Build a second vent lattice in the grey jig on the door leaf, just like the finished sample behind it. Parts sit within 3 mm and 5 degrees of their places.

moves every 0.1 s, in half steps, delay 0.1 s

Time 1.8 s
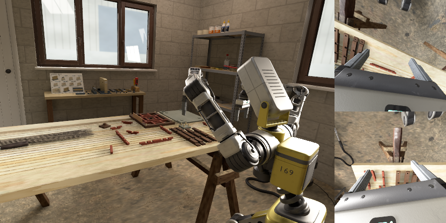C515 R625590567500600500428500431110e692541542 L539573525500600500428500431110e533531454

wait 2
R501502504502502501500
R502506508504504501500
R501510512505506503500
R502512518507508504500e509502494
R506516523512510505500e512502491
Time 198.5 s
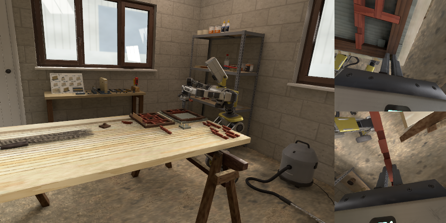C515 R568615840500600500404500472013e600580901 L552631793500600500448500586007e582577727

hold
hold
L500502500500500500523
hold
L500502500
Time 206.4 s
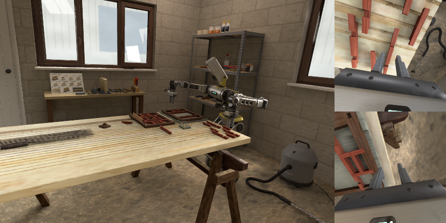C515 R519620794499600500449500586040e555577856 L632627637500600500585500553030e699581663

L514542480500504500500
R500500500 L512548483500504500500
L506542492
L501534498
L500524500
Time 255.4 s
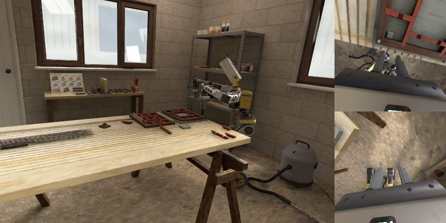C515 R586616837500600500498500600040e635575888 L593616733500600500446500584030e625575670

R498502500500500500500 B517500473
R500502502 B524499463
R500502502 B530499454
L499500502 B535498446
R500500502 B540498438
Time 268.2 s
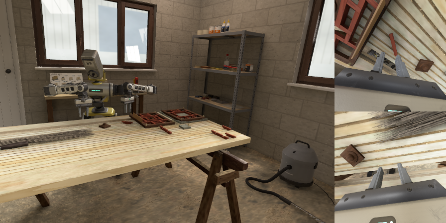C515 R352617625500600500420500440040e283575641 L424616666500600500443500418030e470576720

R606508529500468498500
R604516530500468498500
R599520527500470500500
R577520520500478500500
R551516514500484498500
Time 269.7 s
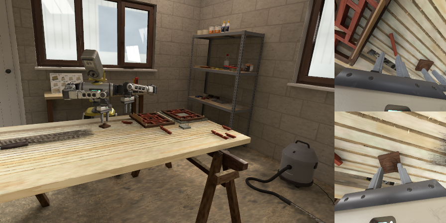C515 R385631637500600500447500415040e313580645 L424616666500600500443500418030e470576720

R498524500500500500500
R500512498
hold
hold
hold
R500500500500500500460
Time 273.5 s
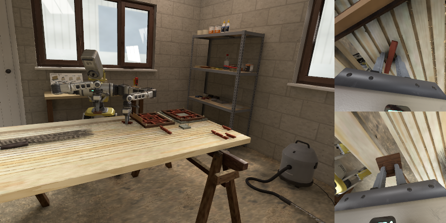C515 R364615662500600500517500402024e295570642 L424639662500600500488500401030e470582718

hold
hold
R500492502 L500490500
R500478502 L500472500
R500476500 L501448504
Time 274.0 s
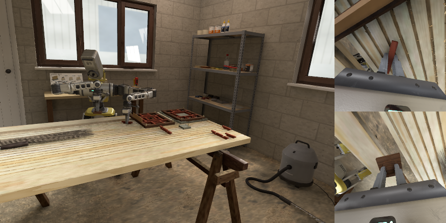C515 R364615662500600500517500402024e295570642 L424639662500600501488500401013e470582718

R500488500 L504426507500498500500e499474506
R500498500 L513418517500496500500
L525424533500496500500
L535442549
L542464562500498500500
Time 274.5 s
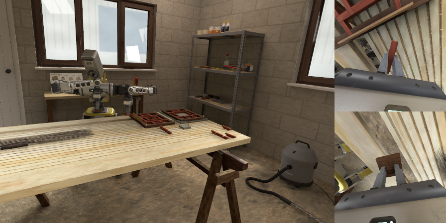C515 R364611662500600500517500402024e295568642 L427620666500600500490500401013e471577723

L539482558
L529494540502498500500
L515498521502498500500
L506500509
hold
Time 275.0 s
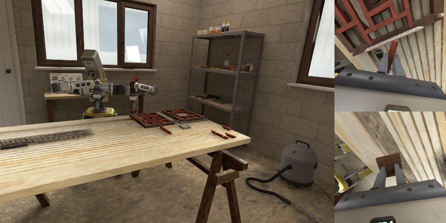C515 R364611662500600500517500402024e295568642 L436615679500600500492500400013e471579739

hold
hold
B499500499
B496500497
B492500493
B488500489
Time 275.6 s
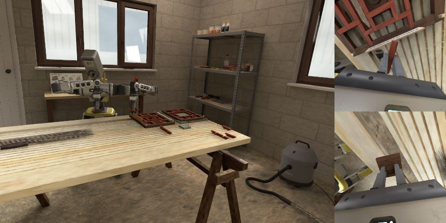C515 R363612663500600500517500401024e295568643 L435615679500600500491500400013e471579739

B484500486
B480500482
B476501479
B473501475
L500500500 B469501472
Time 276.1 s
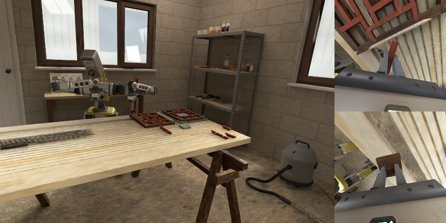C515 R358611671500600500511500401024e288568655 L430615683500600500485500401013e470579741

B465501469
B461501465
B458501462
R498498500 B455502459
B452502457
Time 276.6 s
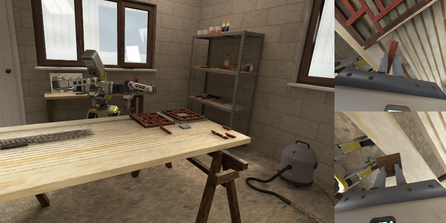C515 R347611689500600500499500400024e276568682 L421615692500600500473500404013e467579744

L500500500 B449502454
B446502451
R500500500 B443503448
B440503446
B437503444
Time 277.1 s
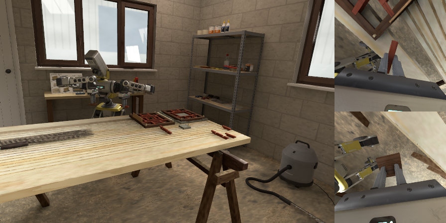C515 R335611717500600500481500402024e264568722 L408615706500600500457500410013e463579749

B435504442
B434504440
L500500500 B432504438
B430504436
B428504435
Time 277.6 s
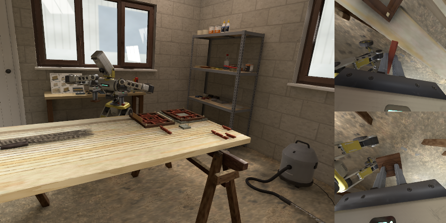C515 R329611753500600500460500408024e261568775 L398615727500600500438500422013e461579757

L500500500 B427504434
B426505434
B426505433
B425505432
B424504431
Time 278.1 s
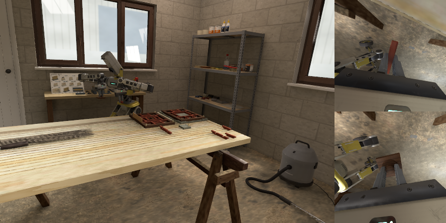C515 R331611796500600500438500421024e270568833 L391615753500600500420500440013e460579766

B424505431
B424505431
B424505432
B425504432
B426504432
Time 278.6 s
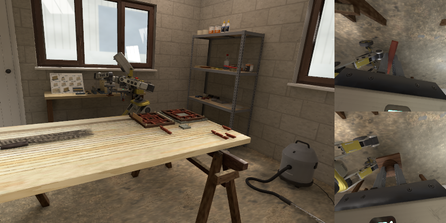C515 R344611837500600500420500440024e295568889 L392615781500600500407500462013e461579776

B426505433
B427505435
B428504436
B430504437
B432504438
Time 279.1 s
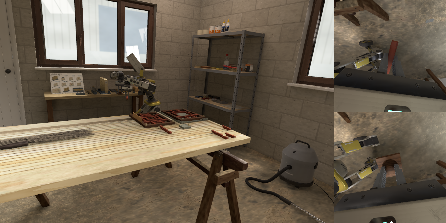C515 R367611873500600500408500462024e333568935 L399615806500600500401500487013e465579784

B434504440
B436503441
B438503444
B440503446
B443503448
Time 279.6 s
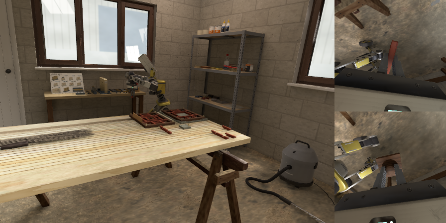C515 R394611899500600500401500483024e375568968 L410615828500600500400500509013e470579791

B446502451
B448502454
B451502456
B455502459
L500500498 B459501462
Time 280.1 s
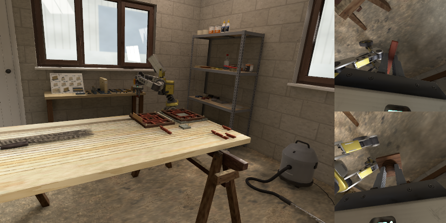C515 R421611916500600500400500502024e414568986 L423615842500600500404500527013e475579795

B462501465
B465501469
B468501472
L500500500 B472500475
B476500478
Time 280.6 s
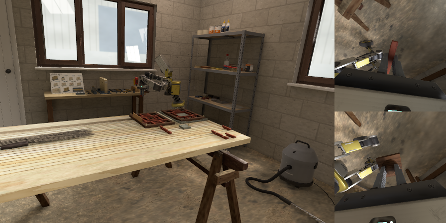C515 R440611924500600500401500514024e443568995 L434615850500600500408500539013e479579798

B481500482
R500500498 B485501486
B488500490
B492500493
hold
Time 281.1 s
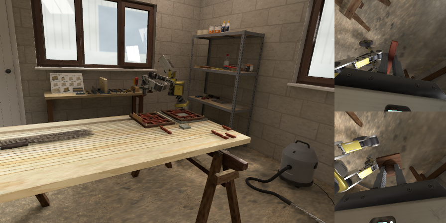C515 R451611927500600500402500521024e457568998 L439615854500600500411500545013e481579799

hold
hold
L502500500
hold
hold
hold
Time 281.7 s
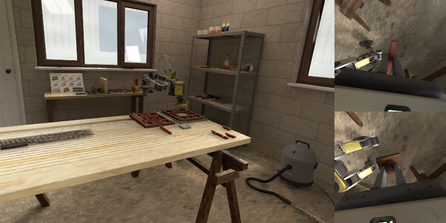C515 R451611927500600500402500521024e458568998 L440615855500600500411500545013e481579799

B497500497
B491500489
B483500479
B475501468
B468501459
L500500502 B461502450
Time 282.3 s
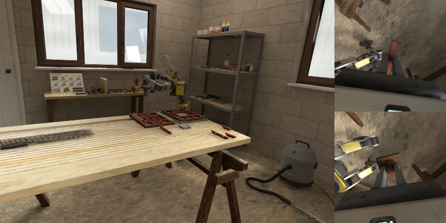C515 R458611930500600500404500527024e469568999 L442615859500600500414500551013e481579800

R500500502 B455502443
B450503436
L500498500 B445504430
B441504425
R502498500 B439504422
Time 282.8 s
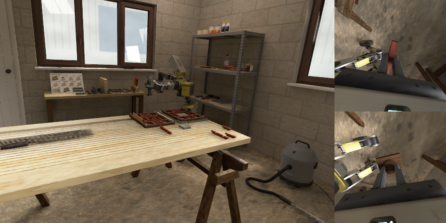C515 R486611938500600500412500547024e512568999 L454615872500600500427500568013e479579806

L500500500 B438505421
B437505420
B438505420
B439504422
B442504426
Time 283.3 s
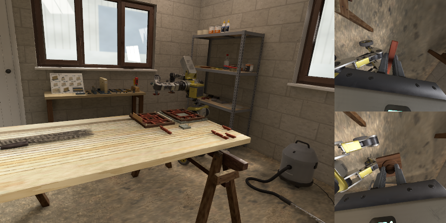C515 R525611939500600500430500571024e570568994 L475615884500600500451500587013e478579815

B445504430
B450503436
B455502443
B462502450
B468501459
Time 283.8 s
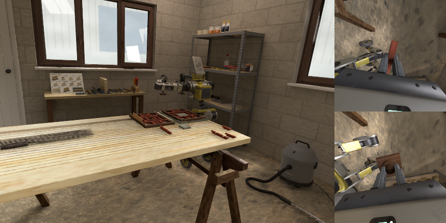C515 R557611930500600500450500587024e614568972 L495615890500600500474500597013e481579822

B475501469
R498500500 L500500498 B483500478
B492500488
B496500497
B493500501
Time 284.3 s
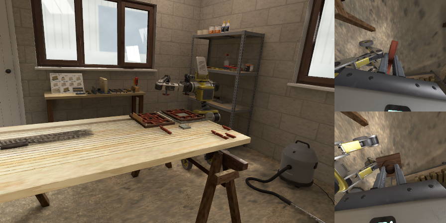C515 R569611923500600500460500592024e630568959 L503615890500600500485500599013e482579824

R500500498 B485500501
B476500501
B468500502
L500500498 B461500502
B455500502
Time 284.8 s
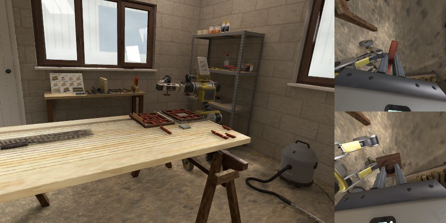C515 R572611915500600500460500591024e634568951 L506615881500600500484500599013e486579815

B449500502
B444500503
B439500503
B435499503
B432499503
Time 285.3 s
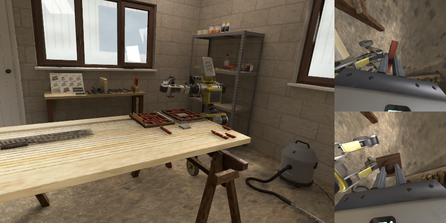C515 R583611888500600500459500591024e644568925 L518615854500600500483500599013e498579787

B430500504
B429500504
B429500504
B430500503
B431500503
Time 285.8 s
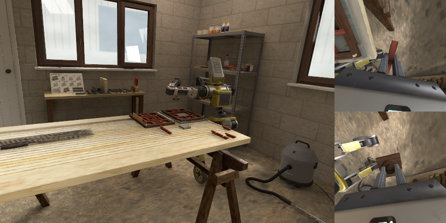C515 R598611853500600500457500590024e659568891 L533615818500600500482500598013e514579751

B433500503
B437500503
B441499503
B446499503
B451500503
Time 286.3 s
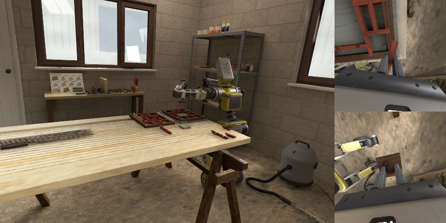C515 R613611821500600500456500590024e673568859 L548615785500600500481500598013e530579718

B458500502
B465500502
B473500501
B480500501
B488500501
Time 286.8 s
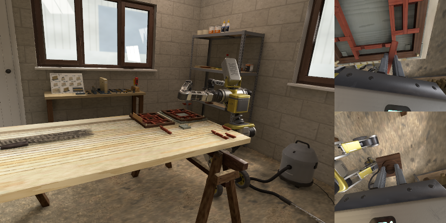C515 R622611801500600500456500590024e682568840 L558615765500600500480500598013e540579697

hold
hold
hold
hold
hold
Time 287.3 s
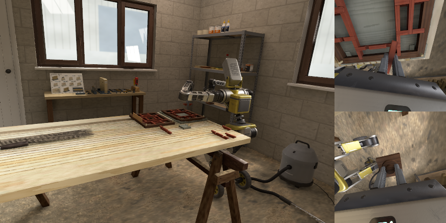C515 R623611798500600500455500590024e683568837 L559615762500600500480500598013e541579695

B499500505
B496500518
B491500535
L499500496 B487499551
B485499561
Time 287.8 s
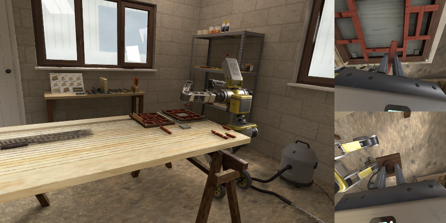C515 R620611793500600500449500586024e678568836 L558615752500600500473500596013e544579687

R500500498 B484499566
B484499565
B485499558
B489500547
B493500532
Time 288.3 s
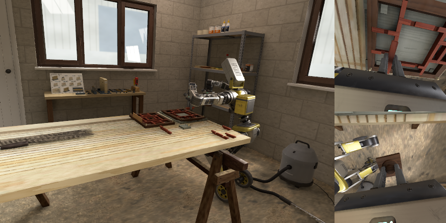C515 R612611772500600500430500571024e656568828 L562615717500600500450500587013e567579648

R499500502 B497500514
L501500504
R500500502
hold
hold
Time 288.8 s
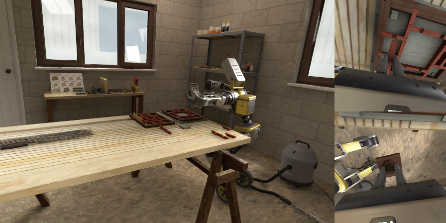C515 R611611770500600500428500569024e654568827 L563615715500600500448500585013e569579645

L498512500
L496528501
L496542501
L494548499
L496540499500502500500
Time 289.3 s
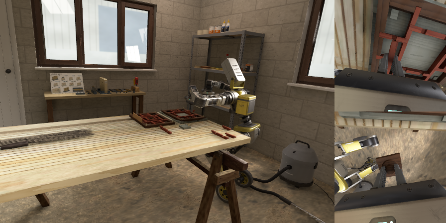C515 R611611770500600500428500569024e654568827 L562622715500600500448500585013e569580644

L498524500
L498512500
hold
L500500500
hold
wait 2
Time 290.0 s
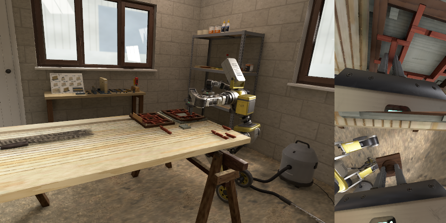C515 R611611770500600500428500569024e654568827 L562627715500600500449500586013e570580643

hold
L500512500
L500526502
L500530502
L500526500
L500520500
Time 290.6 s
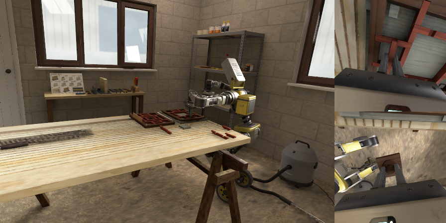C515 R611611770500600500428500569024e654568827 L562632715500600500449500586013e570581643

L500516500
L500516500
L500516500
L500514500
hold
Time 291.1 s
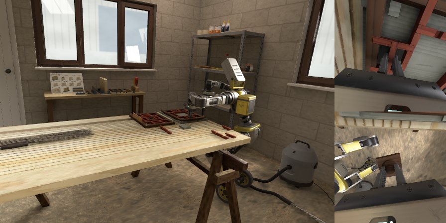C515 R611611770500600500428500569024e654568827 L561636715500600500449500586013e570581643

hold
L502500500500500500517
hold
hold
hold
L500488500
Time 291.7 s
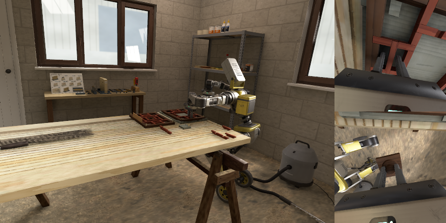C515 R611611770500600500428500569024e654568827 L562636715500600500449500586030e570581643

L500464500
L490446486500490500500
L474438461500474500500
L460448438500462500500
L450470422500458500500
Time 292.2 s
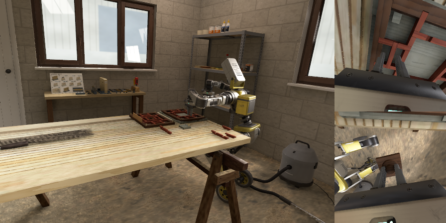C515 R611611770500600500428500569024e654568827 L559626711500600500441500581030e573581641

L443488413500456500500
Re500500500 L443498411500456500500e547514464
L445500411500456500500
L443502411500454500500
L443500411498454500500
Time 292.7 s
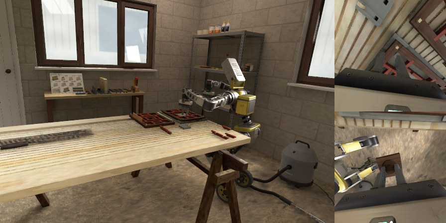C515 R611611770500600500428500569024e654568827 L545622688500600501414500551030e585583630

L443500411498456500500
L443500411498456500500e509504496
L443500411498456500500e505504497
L443500413498456500500e500498500
L443500413499454502500e489500507
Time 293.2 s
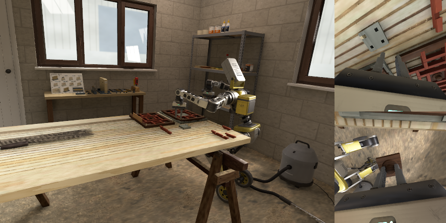C515 R611611770500600500428500569024e654568827 L530622664501600501401501511030e590584627

L442502413499454502500
L441504412500456500500
L442510413498456500500
L442516415498456500500
L451518428499462502500
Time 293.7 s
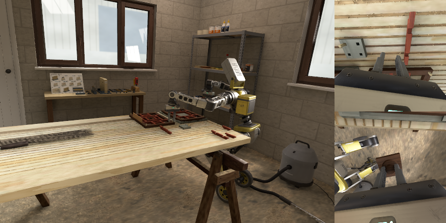C515 R611611770500600500428500569024e654568827 L515623639501600501405501469030e585582631

L465516449499474502500
L479512472499484502500
L489506490
hold
hold
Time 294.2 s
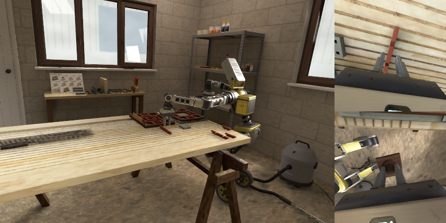C515 R611611770500600500428500569024e654568827 L507627627500600501414501448030e578581635

hold
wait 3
L499500502
hold
hold
hold
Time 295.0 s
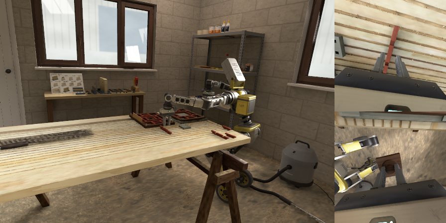C515 R611611770500600500428500569024e654568827 L507627628500600500414500449030e578581636

L494520510
L490540517500502498500
L491548513
L495544505
L500534502
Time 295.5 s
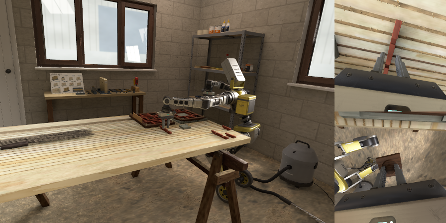C515 R611611770500600500428500569024e654568827 L505635630501600500414501449030e577581637

L500522500
L500512500
L500504500
hold
hold
L500500500500500500470
